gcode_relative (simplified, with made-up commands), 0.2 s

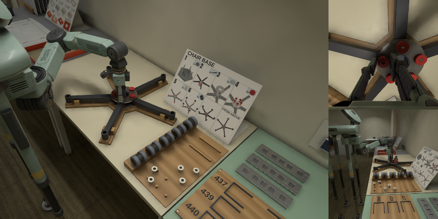R 575 -88 81, 0 0 -100, 64 77 0, 34. Base. Camera 40 -884 828, 55 51 -66, 71 -70 6

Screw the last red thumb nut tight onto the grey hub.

G91 G1 X0.0 Y0.0 Z0.0 A0.1 B0.0 C24.0 S41.1
